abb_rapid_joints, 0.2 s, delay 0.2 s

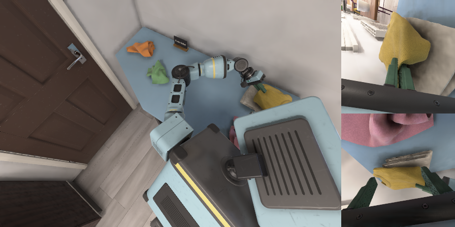R joints 135 10 -89 116 67 -89 93, 468 52 956, 57 14 -81, -24 97 0, 90. L joints 112 48 -78 86 124 -52 37, 626 149 919, 21 -81 -55, -13 53 -84, 4. Torso joints 325. Base. Camera 2 72 1746, 17 36 -92, 76 -64 -10
T_ROB_R: MoveAbsJ [135.0,10.0,-88.8,115.6,66.6,-89.3,92.7], vmax, fine, tool0;
T_ROB_R: g_MoveTo 89.8;
T_ROB_L: MoveAbsJ [112.0,47.9,-78.1,86.0,124.3,-51.6,37.1], vmax, fine, tool0;
T_ROB_L: g_MoveTo 4.4;
Set_torso [324.7];
Set_base [0.0,0.0,0.0];

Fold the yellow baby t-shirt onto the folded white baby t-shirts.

T_ROB_L: MoveAbsJ [108.0,50.0,-75.7,86.2,127.1,-50.7,32.2], vmax, fine, tool0;
T_ROB_L: g_MoveTo 5.5;
Set_base [0.2,0.1,0.0];
